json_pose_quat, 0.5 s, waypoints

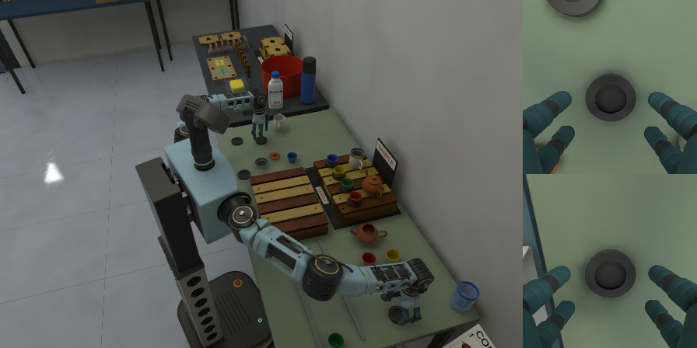R 432 -594 892, 0 0 -100, 31 95 0, 69, tips 19 -43 131, 19 42 131, -19 42 131, -19 -43 131. L 520 470 894, 0 0 -100, 74 67 0, 68, tips 19 42 131, 19 -42 131, -19 -42 131, -19 42 131. Base. Camera -203 -870 2072, 34 63 -70, 86 -51 -4
{"right": {"position": [0.432, -0.594, 0.892], "rotation": [0.001, -0.155, -0.988, -0.002], "gripper": 0.069, "thumb": [0.019, -0.043, 0.131], "index": [0.019, 0.042, 0.131], "middle": [-0.019, 0.042, 0.131], "ring": [-0.019, -0.043, 0.131]}, "left": {"position": [0.520, 0.470, 0.894], "rotation": [0.001, 0.406, 0.914, 0.002], "gripper": 0.068, "thumb": [0.019, 0.042, 0.131], "index": [0.019, -0.042, 0.131], "middle": [-0.019, -0.042, 0.131], "ring": [-0.019, 0.042, 0.131]}, "base": [0.000, 0.000, 0.000]}

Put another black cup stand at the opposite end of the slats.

{"right": {"rotation": [0.001, -0.155, -0.988, -0.001], "thumb": [0.019, -0.042, 0.130], "ring": [-0.019, -0.042, 0.131]}, "left": {"position": [0.521, 0.470, 0.877], "gripper": 0.061, "thumb": [0.019, 0.040, 0.131], "index": [0.019, -0.038, 0.131], "middle": [-0.019, -0.038, 0.131], "ring": [-0.019, 0.038, 0.131]}}
